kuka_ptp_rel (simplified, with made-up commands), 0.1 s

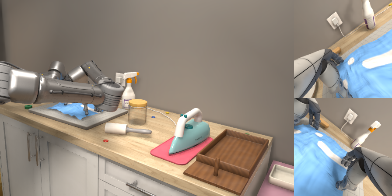R joints 72 30 -57 87 -138 84 -117, 680 14 37, 1 0 -100, 100 3 1, 58, tips 13 14 134, 25 88 135, 6 88 136, -11 88 131. L joints 53 48 -51 102 37 -80 64, 736 224 35, 2 0 -100, -100 -9 -2, 104, tips 9 11 132, 25 -108 135, 7 -113 135, -11 -109 131. Torso joints 712. Base. Camera -235 -995 471, 79 56 -25, 59 -81 5

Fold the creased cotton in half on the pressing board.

R: GRIP(57.5)
L: PTP_REL {A1 0.01, A2 0.02, A3 0.03, A4 -0.15, A5 0.05, A6 0.11, A7 -0.12}
L: GRIP(89.4)
L: SET_thumb({thumb_x -0.9, thumb_y -4.0, thumb_z 0.2})
L: SET_index({index_x 0.0, index_y 2.0, index_z 0.0})
L: SET_middle({middle_x 0.0, middle_y 1.6, middle_z -0.3})
L: SET_ring({ring_x 0.0, ring_y 1.2, ring_z 0.0})
